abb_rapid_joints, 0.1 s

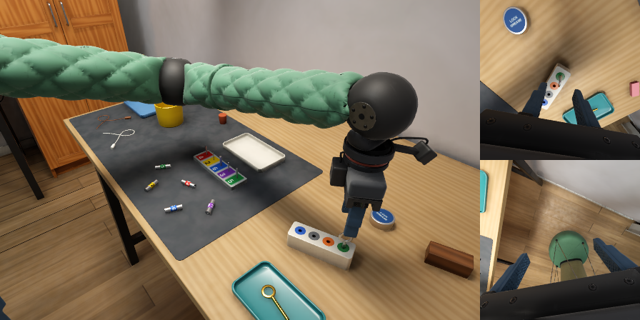R joints 140 20 -131 128 -58 51 -101, 543 -7 268, 0 0 -100, 0 -100 0, 110. L joints 59 51 -53 93 71 -103 38, 831 399 113, 0 0 -100, 7 -100 0, 45. Torso joints 647. Camera 761 -9 504, -24 78 -58, 96 28 -2
T_ROB_R: MoveAbsJ [139.9,19.7,-131.2,128.0,-57.5,51.2,-100.8], vmax, fine, tool0;
T_ROB_R: g_MoveTo 110.0;
T_ROB_L: MoveAbsJ [59.3,50.6,-52.7,93.2,70.8,-102.8,38.1], vmax, fine, tool0;
T_ROB_L: g_MoveTo 45.0;
Set_torso [646.8];

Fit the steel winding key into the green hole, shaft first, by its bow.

T_ROB_R: MoveAbsJ [139.8,19.6,-131.3,128.0,-57.6,51.1,-100.8], vmax, fine, tool0;
T_ROB_L: MoveAbsJ [63.3,51.1,-53.8,93.5,73.5,-105.0,38.9], vmax, fine, tool0;
Set_torso [648.0];
